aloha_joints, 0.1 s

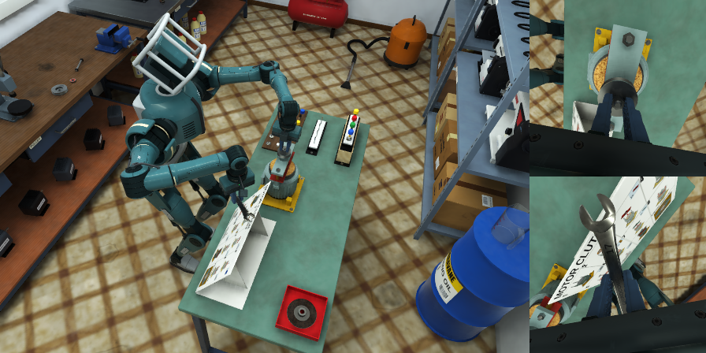R joints 137 56 -124 103 -64 92 81, 427 -298 1100, -1 0 -100, -66 -75 0, 17. L joints 100 19 -88 80 -81 97 150, 500 59 1043, -1 0 -100, 100 -3 -1, 17. Torso joints 385. Base. Camera 730 -1039 2150, -18 63 -76, 95 32 4
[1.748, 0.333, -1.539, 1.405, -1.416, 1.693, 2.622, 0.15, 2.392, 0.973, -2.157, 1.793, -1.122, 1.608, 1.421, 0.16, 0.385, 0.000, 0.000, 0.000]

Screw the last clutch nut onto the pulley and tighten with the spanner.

[1.746, 0.333, -1.537, 1.405, -1.418, 1.694, 2.579, 0.00, 2.392, 0.973, -2.157, 1.793, -1.122, 1.609, 1.421, 0.00, 0.385, 0.000, 0.000, 0.000]
